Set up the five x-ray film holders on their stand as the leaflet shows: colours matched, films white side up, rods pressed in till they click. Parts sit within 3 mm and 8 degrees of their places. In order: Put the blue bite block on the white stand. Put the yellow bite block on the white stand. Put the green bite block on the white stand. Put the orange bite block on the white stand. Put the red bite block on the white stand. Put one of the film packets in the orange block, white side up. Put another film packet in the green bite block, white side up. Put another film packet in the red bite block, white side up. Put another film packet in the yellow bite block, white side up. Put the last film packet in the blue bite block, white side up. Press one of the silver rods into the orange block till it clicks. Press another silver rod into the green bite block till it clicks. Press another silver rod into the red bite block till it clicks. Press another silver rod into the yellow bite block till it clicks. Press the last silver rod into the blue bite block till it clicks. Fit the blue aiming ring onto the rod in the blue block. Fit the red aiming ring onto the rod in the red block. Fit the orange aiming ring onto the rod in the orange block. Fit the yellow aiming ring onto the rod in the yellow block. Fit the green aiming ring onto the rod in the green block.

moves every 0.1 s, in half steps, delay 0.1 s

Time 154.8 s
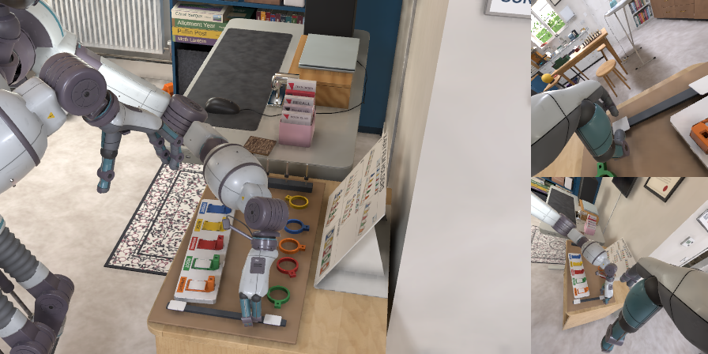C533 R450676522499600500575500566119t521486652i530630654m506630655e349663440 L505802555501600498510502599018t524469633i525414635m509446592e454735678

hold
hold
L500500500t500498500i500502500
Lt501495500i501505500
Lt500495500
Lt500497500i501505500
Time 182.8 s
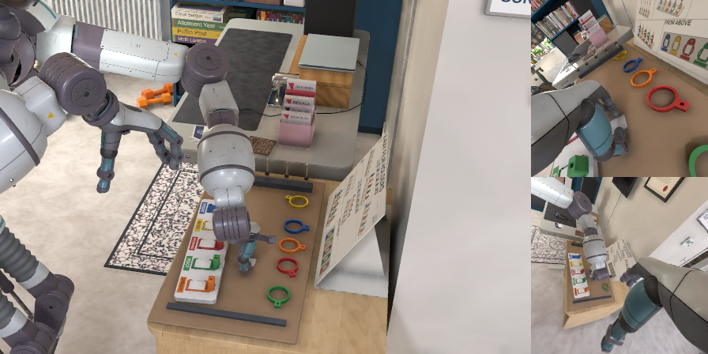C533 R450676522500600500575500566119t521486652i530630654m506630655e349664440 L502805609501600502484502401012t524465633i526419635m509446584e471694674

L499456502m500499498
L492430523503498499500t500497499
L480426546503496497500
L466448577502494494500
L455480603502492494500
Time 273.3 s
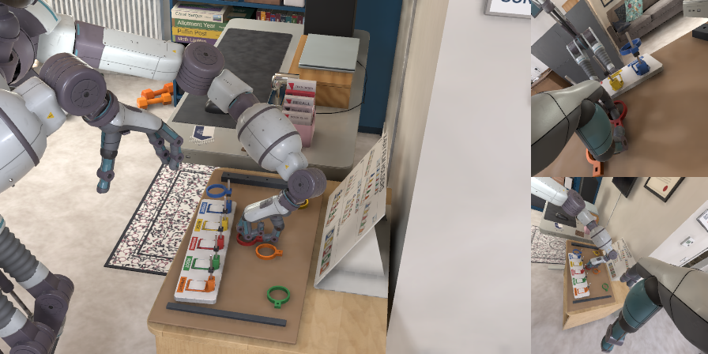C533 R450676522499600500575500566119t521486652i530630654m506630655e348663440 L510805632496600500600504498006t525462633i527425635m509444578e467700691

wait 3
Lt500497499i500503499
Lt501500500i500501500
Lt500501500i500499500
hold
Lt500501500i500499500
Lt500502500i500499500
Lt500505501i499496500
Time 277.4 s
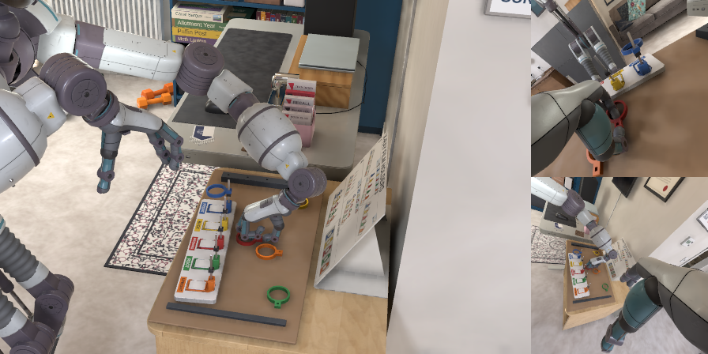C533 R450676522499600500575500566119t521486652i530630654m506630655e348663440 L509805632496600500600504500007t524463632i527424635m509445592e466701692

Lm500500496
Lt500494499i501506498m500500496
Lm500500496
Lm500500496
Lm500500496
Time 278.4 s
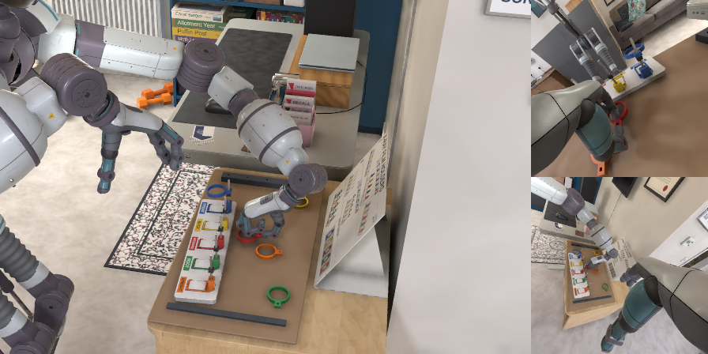C533 R450676522499600500575500566119t521486652i530630654m506630655e348663440 L509798632496600500600504500005t524461633i527425635m509445580e467696696

L489380496e504428535
L474384489499502502500
L443416476
L417448465
L406476461
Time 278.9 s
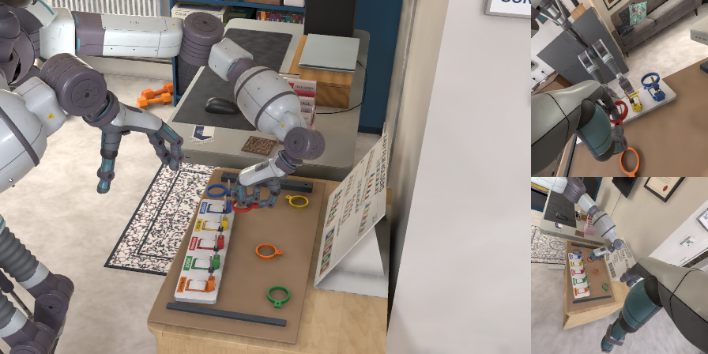C533 R450676522499600501575500566119t521486652i530630654m506630655e348663440 L501772628497600499600503499006t524461633i527425635m509445580e466682706

L415486464
L430496471
L447504477
L469512487
L486518493
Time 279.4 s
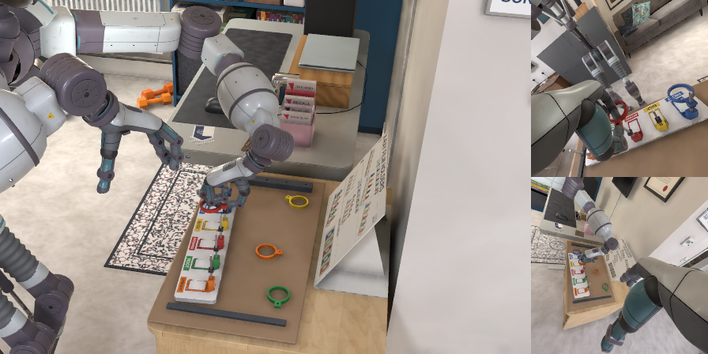C533 R450676522499600500575500566119t521486652i530630654m506630655e348663440 L483770621496600500600504499005t524461633i527425635m509445580e465682709

L496514499
hold
hold
hold
hold
L499504502499500502500
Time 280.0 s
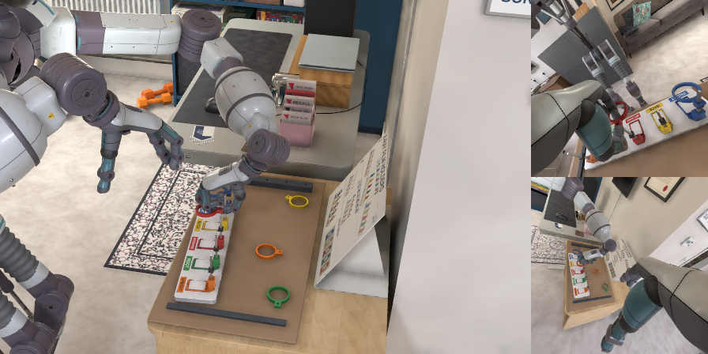C533 R450676522500600500575500566119t521486652i530630654m506630655e348663440 L482772620495600499600505499006t524461633i527425635m509445580e465683708

L501510503e502500494
L501514503501500503500
L502512501
L500512500
L501510498
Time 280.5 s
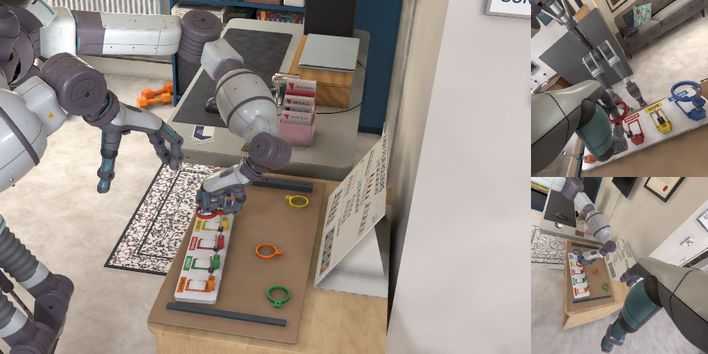C533 R450676522499600500575500566119t521486652i530630654m506630655e348663440 L482774621494600500600506499006t524461633i527425635m509445580e465684707

L500510500
hold
L500500500
hold
hold
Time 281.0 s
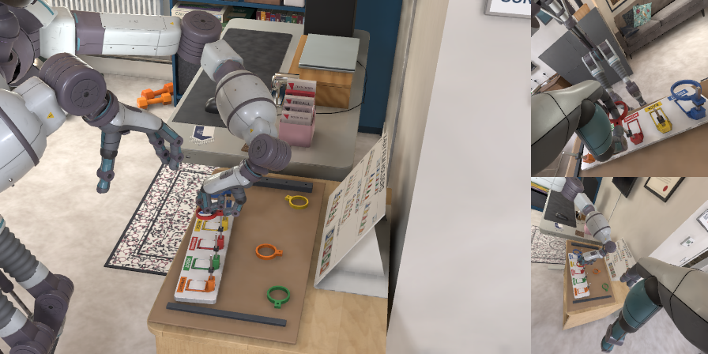C533 R450676522499600500575500566119t521486652i530630654m506630655e348663440 L482775621494600500600506499005t524461633i527425635m509445580e465684707

hold
hold
hold
L500490500
L500480500
L500482500
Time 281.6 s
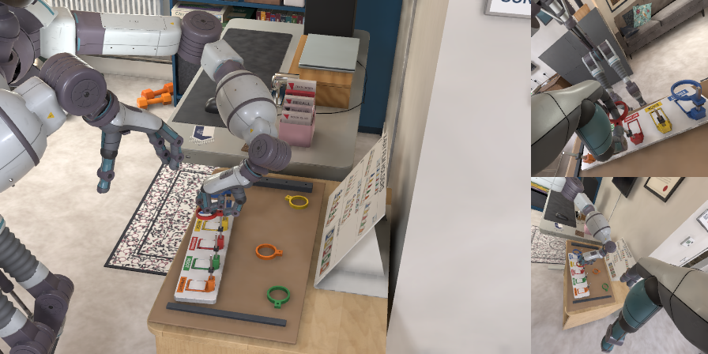C533 R450676522499600500575500566119t521486652i530630654m506630655e348663440 L482774621494600500600506499006t524461633i527425635m509445580e465683708

hold
hold
hold
hold
L500504500503500503500
L501508498504500506500
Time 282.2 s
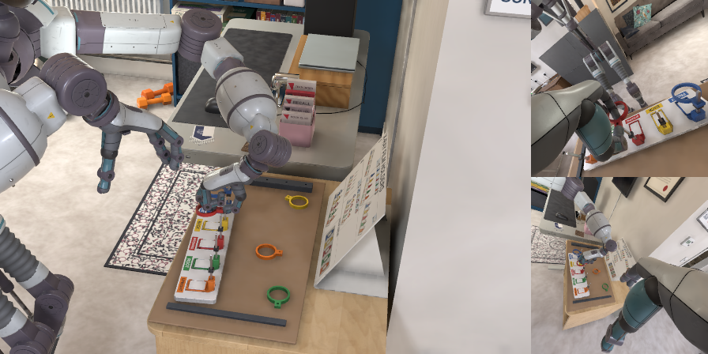C533 R450676522499600500575500566119t521486652i530630654m506630655e348663440 L482772621493600500600507499006t524461633i527425635m509445580e465683707

L499512497
L499512497502502501500
L500512500
L500512500
hold
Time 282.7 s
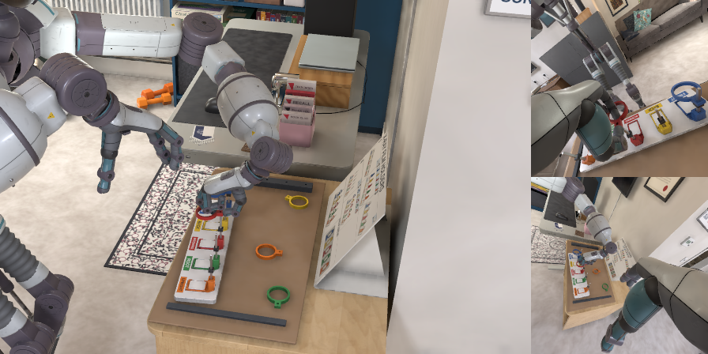C533 R450676522500600500575500566119t521486652i530630654m506630655e348663440 L482775620492600502600508498006t524461633i527425635m509445580e466685705

hold
hold
hold
L500524500501498503500
L500546500503498503500
L500554500505498504500
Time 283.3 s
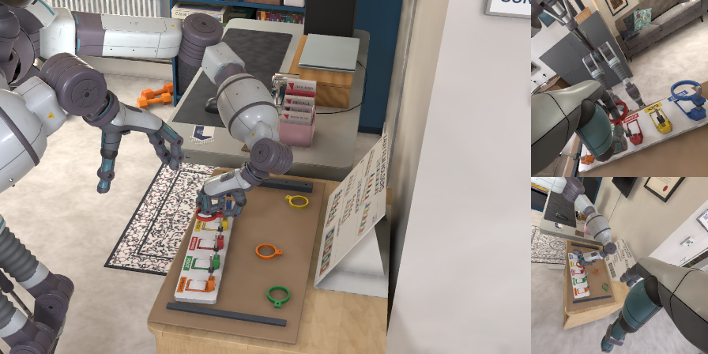C533 R450676522500600500575500566119t521486652i530630654m506630655e348663440 L482779620491600503600509499006t524461633i527425635m509445580e466688703

L502540501t501496499i500505498m500500499
L500524500502500501500t500499499i500502499
Lt500501500i501500500m500500501
Li500499500m500500501
Lt500501500i500499500
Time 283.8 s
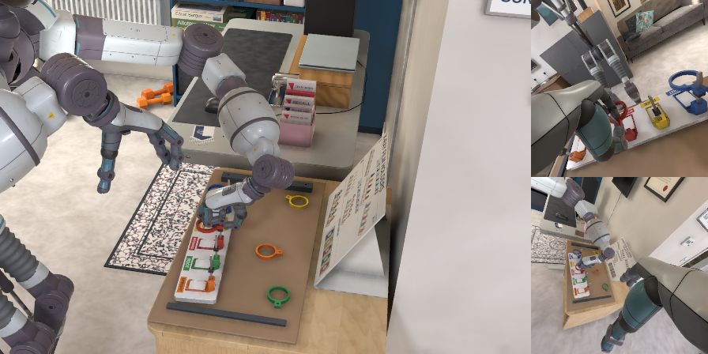C533 R450676522500600500575500566119t521486652i530630654m506630655e348663440 L482786621489599505599511500007t524462633i527425635m509445579e466691701

Lt500501500i500499500
Lt500503501i500497500
Lt500505501i499496500
Lt500503500
Lt500500499i499497500m500501506
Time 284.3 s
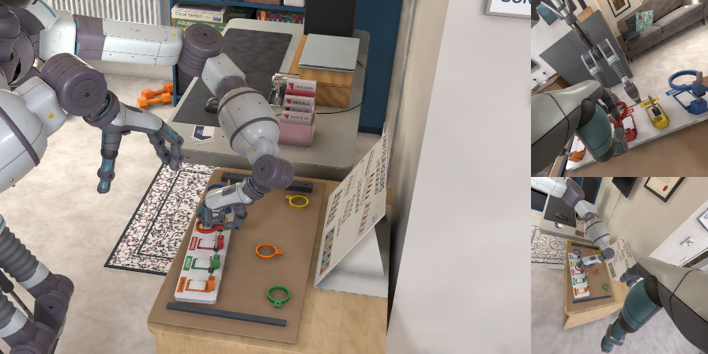C533 R450676522499600500575500566119t521486652i530630654m506630655e348663440 L482786621489599505599511500013t524466634i526420635m509445580e466691701

Li500499500m500500507
Lt500498500m500500508
Lm500500507
hold
Lm500500503
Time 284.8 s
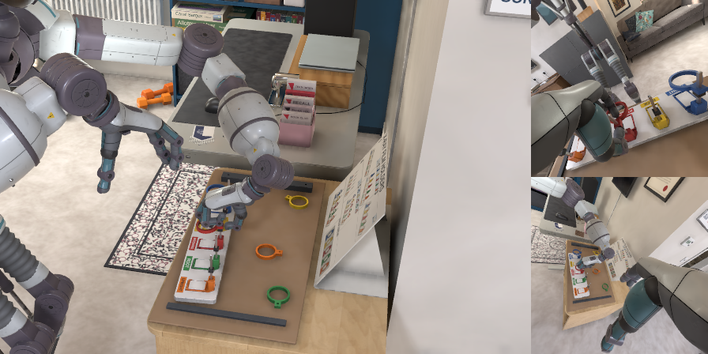C533 R450676522499600500575500566119t521486652i530630654m506630655e348663440 L482786621489599505599511500012t524465633i526419636m509446591e466691701

L500496500
L500474500
L500448500500498500500t501499500i500502500
L504428499500488500500i500502499
L515426501500476500500t501497499i501504499m500500498e496460530
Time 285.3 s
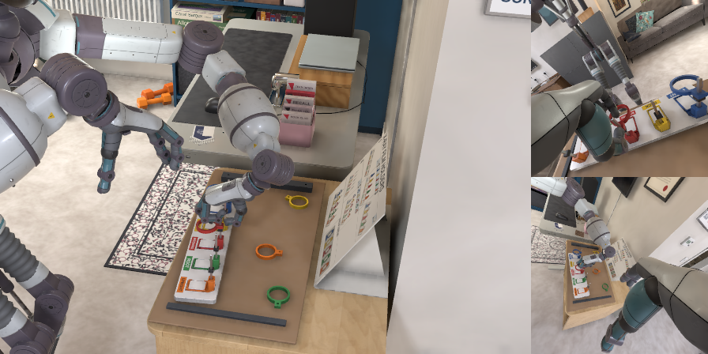C533 R450676522499600500575500566119t521486652i530630654m506630655e348663440 L482779621490599505599510501011t524464633i526420635m509446592e466686704

L549440498499452497500t500501500i500501500m500500501e493468533
L588458497497432497500t500499500i500502500m499500500
L616480494498416495500t500500501i500499501m499500501
L629494494498410495500i500499500
L634502494500410494500m500500501
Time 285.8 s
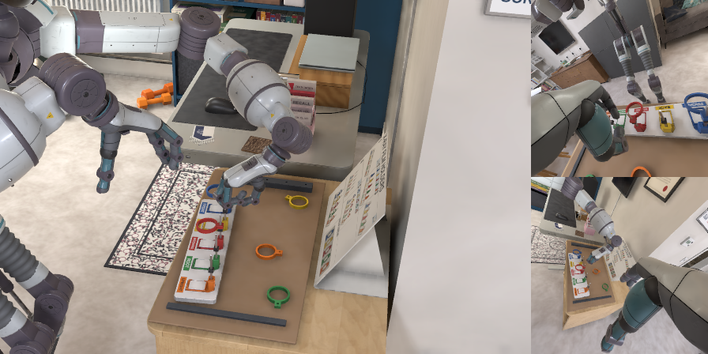C533 R450676522500600500575500566119t521486652i530630654m506630655e348662440 L501767619492600500585507552009t524463633i526422635m508446592e464683711

L630508493501410492500
L611534492501410492500e492508516
L582564495501414492500
L547576499501430492500
L517572500500448494500
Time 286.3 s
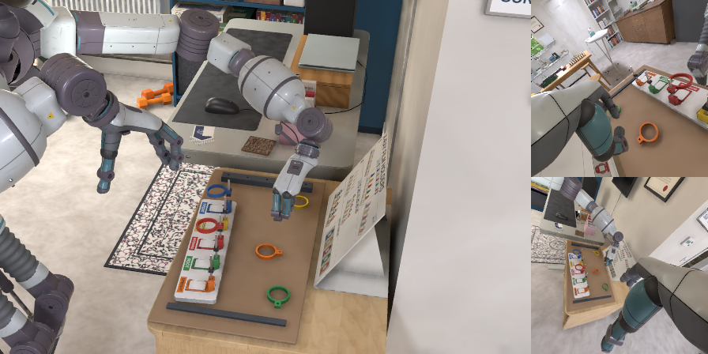C533 R450676521499600500575500566119t521486652i530630654m506630655e348663440 L529775617497600498526503597009t524463634i526421635m508446593e462686713

L502572501500470494500
L497574501499486496500
L499566502
L502548501
L501526498
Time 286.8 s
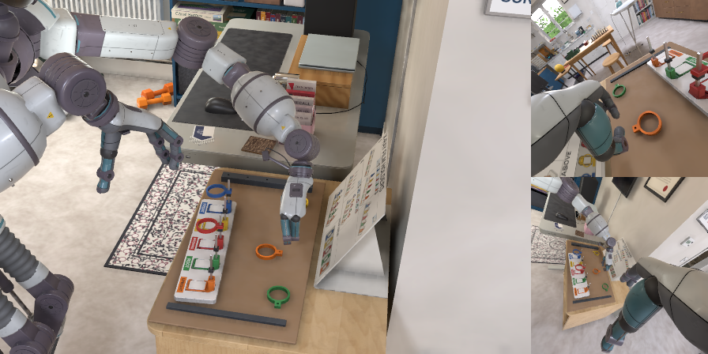C533 R450676522500600500575500566119t521486652i530630654m506630655e348663440 L530792618499600498507502600009t524463634i526421635m508446593e461693714

hold
hold
hold
L487514500
L478530501500498500500
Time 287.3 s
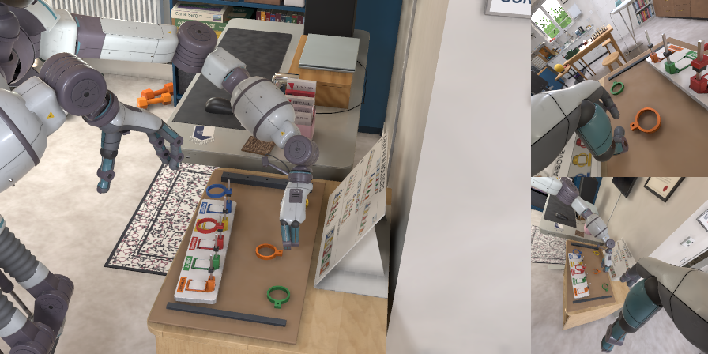C533 R450676522500600500575500566119t521486652i530630654m506630655e348663440 L530794617500600498507502600009t524463634i526421635m508446593e460694714

L474544501
L479544499
L487538500
L496528501
L500514500
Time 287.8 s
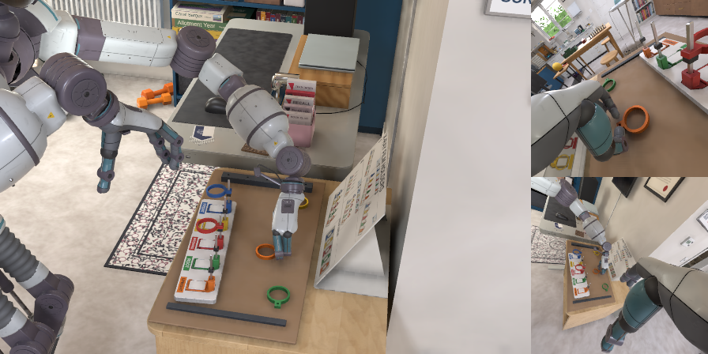C533 R450676522499600500575500566119t521486652i530630654m506630655e348663440 L525804618500600498506502600009t524463634i526421635m508446593e459699714

hold
hold
Lt500496499i500503500
Lt499495499i500505500
hold
Lt500497500i501505500
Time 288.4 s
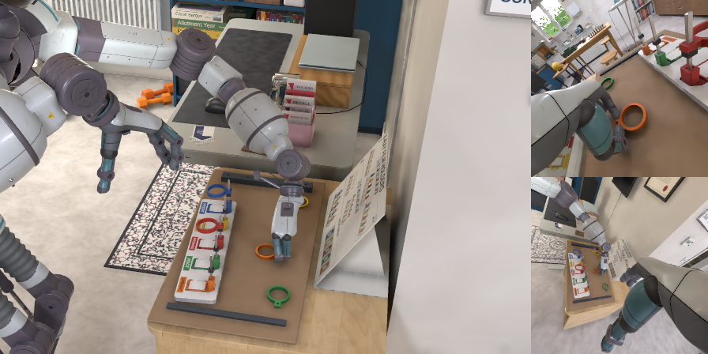C533 R450676522499600500575500566119t521486652i530630654m506630655e348663440 L525805617500600498506502600004t524459633i526425635m508446593e459700714

Lt500502500i500501500
Lt501499499i501502499m500500498
L500502500t501496497i501504497m500501496
Lt501495498
Lt501494498i501506498m500500496
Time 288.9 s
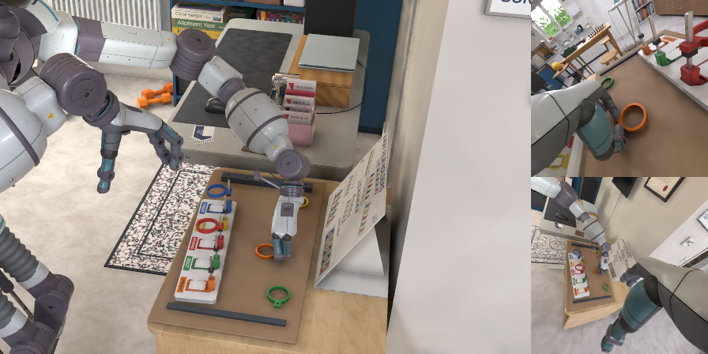C533 R450676522499600500575500566119t521486652i530630654m506630655e348663440 L525805617500600498506502600002t524459632i527426634m508446590e459700714

Lm500500496
Lm501500496
Lm501500496
Lm500500496
L500488500
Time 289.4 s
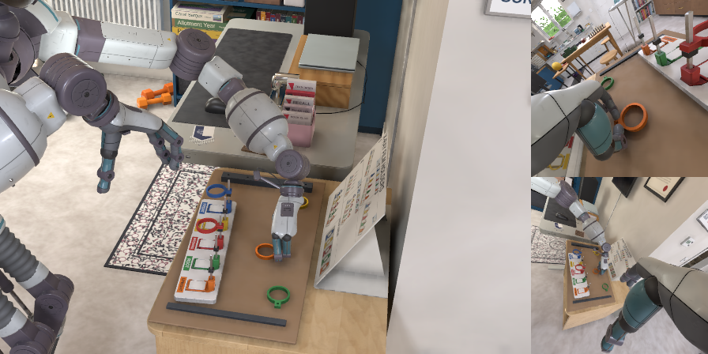C533 R450676522499600500575500566119t521486652i530630654m506630655e348663440 L525805617500600498506502600001t524458632i527427635m509446583e459700714

L500464500m500500497
L500432500
L496404499498498499500m500499498
L487390489
L471388475m500498498
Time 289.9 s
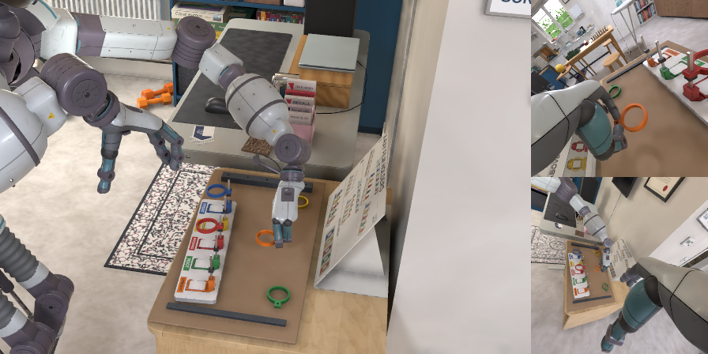C533 R450676522499600500575500566119t521486652i530630654m506630655e348663440 L524787617501600497505503600002t524458632i527427635m509445580e459688720

L448406454499500502500e504428514
L427434436497500501500e505438504
L413460423
L408478419497498503500
L406488418
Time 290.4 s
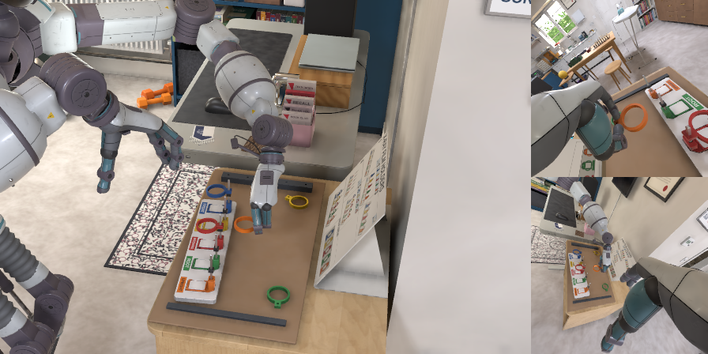C533 R450676522499600500575500566119t521486652i530630654m506630655e348662440 L505771600501600496504504600002t524458632i527427635m509444578e461673719

L409494421497500501500
L416494426497500501500
L425496436
L438498447497500501500
L451504457
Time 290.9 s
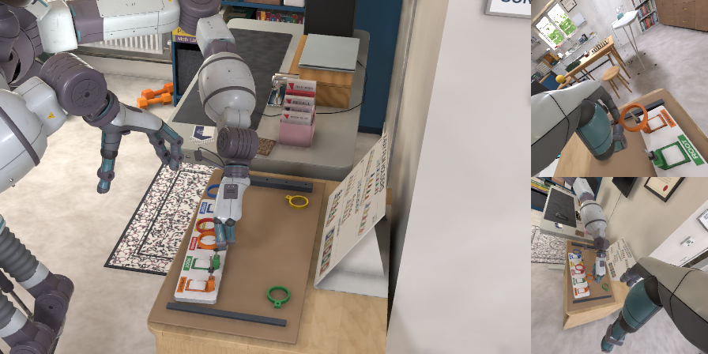C533 R450676521499600500575500566119t521486652i530630654m506630655e348662440 L485770583500600494503506600002t524458632i527427635m509444578e466662708

L466510471
L482512485
L493512495
hold
L500502500
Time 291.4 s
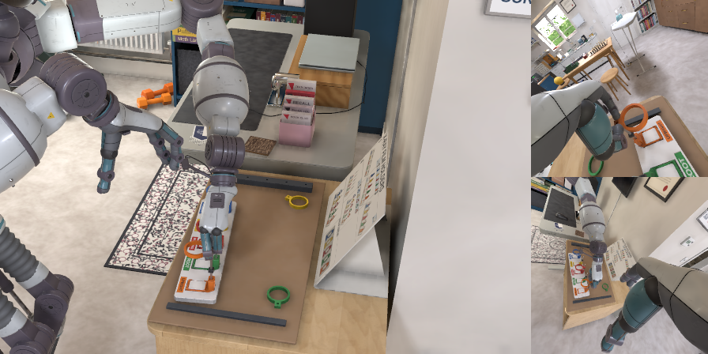C533 R450676522499600500575500566119t521486652i530630654m506630655e348662440 L480773579499600494503506600002t524458632i527427635m509444578e468661703

hold
hold
L500502500
L501506503
L501510503
L501512503
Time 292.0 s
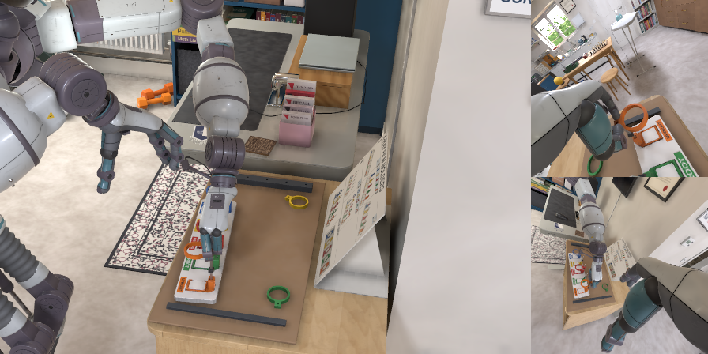C533 R450676522499600500575500566119t521486652i530630654m506630655e348662440 L480774579499600494503506600002t524458632i527427635m509444578e467662703

L500512500
L500512500
L500510500
hold
hold
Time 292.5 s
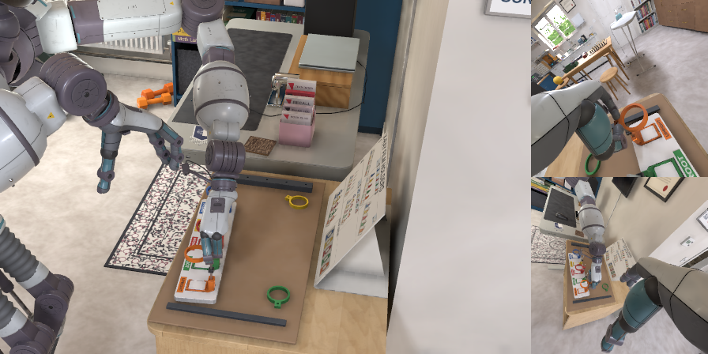C533 R450676522499600500575500566119t521486652i530630654m506630655e348662440 L480776579499600494503506600002t524458632i527427635m509444578e468663703

hold
L500522500500498500500
L500544500500496500500
L498552499
L501540498500498500500t501496499i500504498
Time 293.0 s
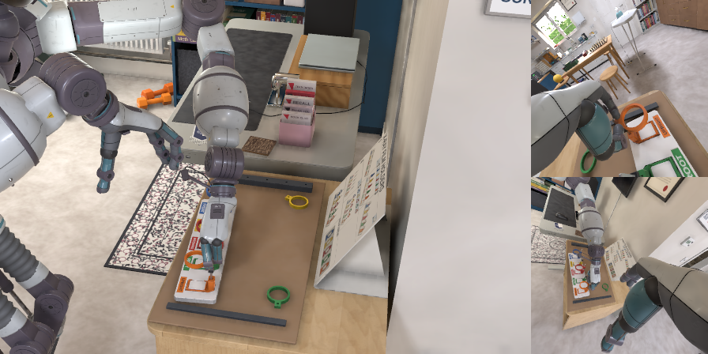C533 R450676522499600500575500566119t521486652i530630654m506630655e348662440 L480783579499600494502506600002t524458632i527427635m509444578e469666700

L500524500t500499500i500501500
Lt500501500i500499500
hold
Lt500501500i500499500
Lt500501500i500499500
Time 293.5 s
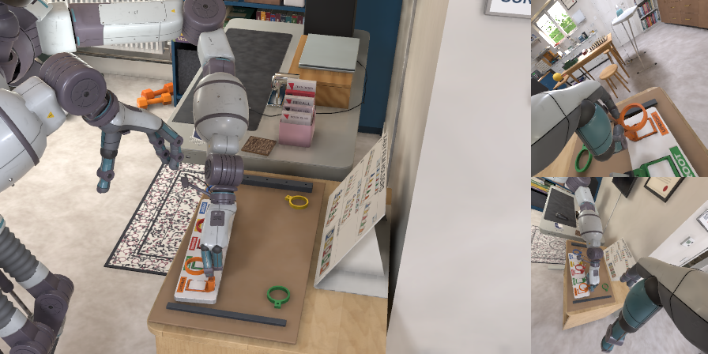C533 R450676522500600500575500566119t521486652i530630654m506630655e348662440 L480786579499600494501506600005t524460632i527425635m509444578e469668699

Lt500503500i500497500
L500500500t500504500i500497500
Lt500503500m500500501
Lt500500501i499498500m500501506
Lm500501507
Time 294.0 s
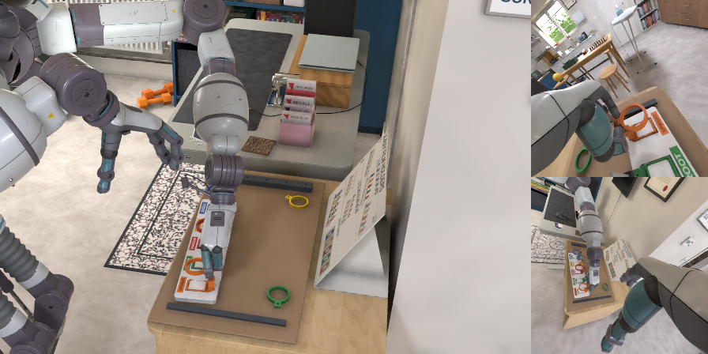C533 R450676522499600500575500566119t521486652i530630654m506630655e348662440 L480786579499600494501506600010t524463633i527422635m509444580e469668699

Lm500500507
Lm500500507
Lm500501506
Lm500501505
L500496500
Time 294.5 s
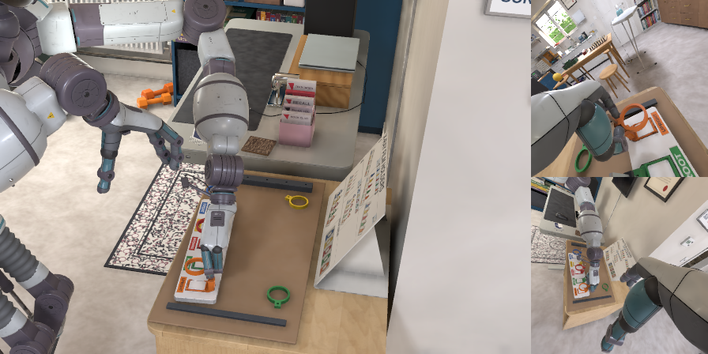C533 R450676522499600500575500566119t521486652i530630654m506630655e348662440 L480786579499600494501506600009t524463633i526421635m509446591e469668699

L500474500
L502448501500502500500t500502500i500498500
L504420508500510500500
L508414520500522500500
L524434551500536500500
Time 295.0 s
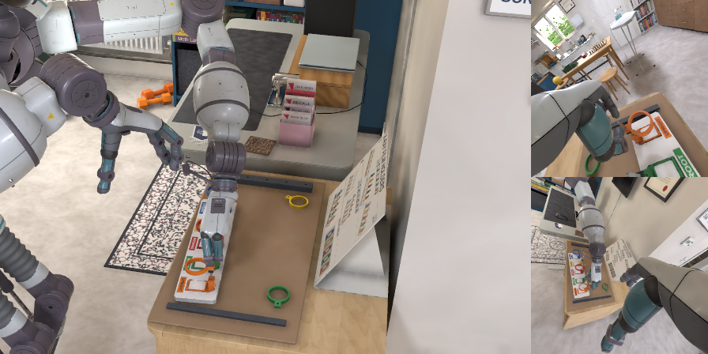C533 R450676521500600501575500566119t521486652i530630654m506630655e348662440 L481772580500600494509506599011t524464633i526419635m509446593e466665707

L540466580501546503500
L550488600501552503500
L556496611501558503500
L560500619502562501500
L561502621504562501500
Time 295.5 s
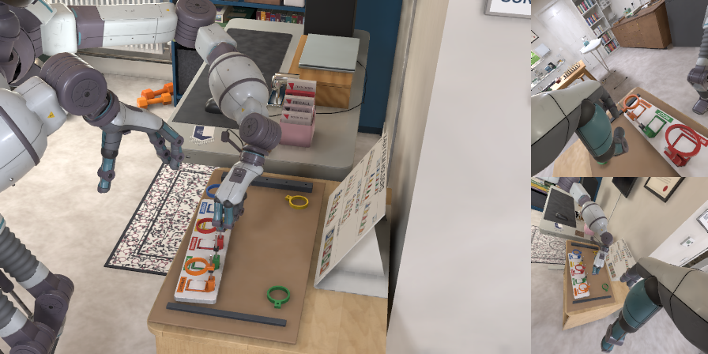C533 R450676522500600500575500566119t521486652i530630654m506630655e348662440 L493767605498600495553506585011t524464633i526419635m509446593e460679721

L561502621504562501500
L561502621504564501500
L561502621504564499500e512492477
L562502619504564499500e514486473
L561500621504562499500e517488470
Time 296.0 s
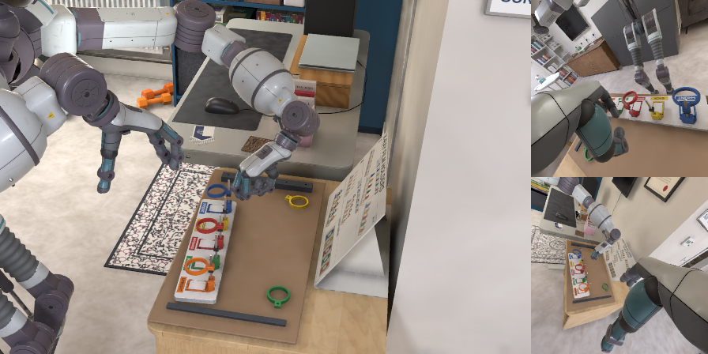C533 R450676522500600500575500566119t521486652i530630654m506630655e348662440 L509767636497600496589505544011t524464633i526419635m509446593e461680718

L561502621504562499500e514490471
L561500621505564498500
L561502621505564498500
L560510619505564498500
L556528613505564498500
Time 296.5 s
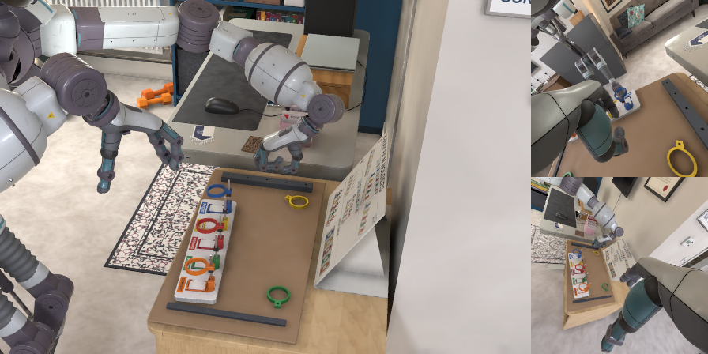C533 R450676522500600500575500566119t521486652i530630654m506630655e348662440 L524767667496600498600503491011t524464633i526419635m509446593e463678713

L542554587505560498500
L521580548505552498500
L507592515505540498500
L502588501503524497500e506534472
L500574500
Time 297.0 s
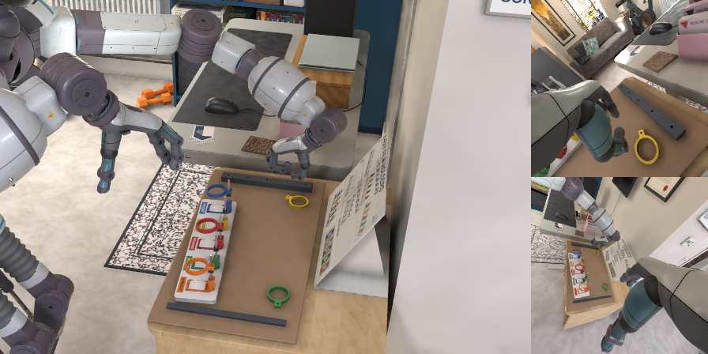C533 R450676522499600500575500566119t521486652i530630654m506630655e348662440 L530785679497600500588503453011t524464633i526419635m509446593e465685707

L500556500
L499538502
L501516503
hold
hold
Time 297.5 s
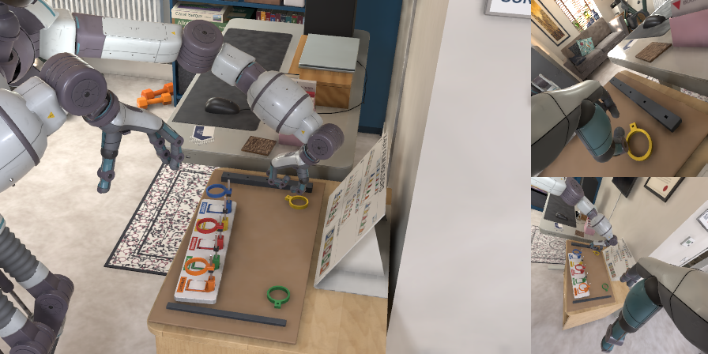C533 R450676522500600500575500566119t521486652i530630654m506630655e348662440 L530794679498600501588502452011t524464633i526419635m509446593e465689704

hold
L506514506
L512530515500502500500
L513544517
L512544515503502499500
L505538510
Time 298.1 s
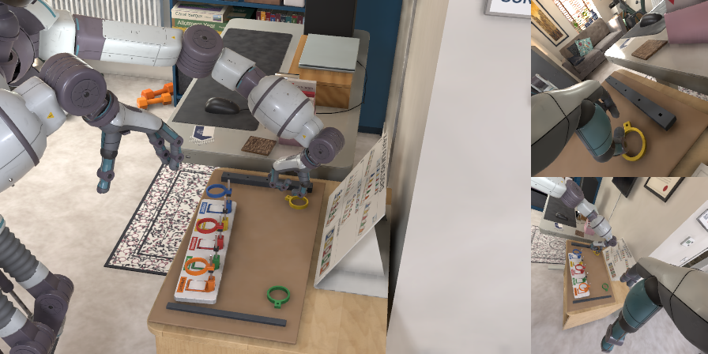C533 R450676522499600500575500566119t521486652i530630654m506630655e348662440 L532800682497600501587503452011t524464633i526419635m509446593e466695700

L503526503
L500514500
hold
hold
Lt500498500i500502500
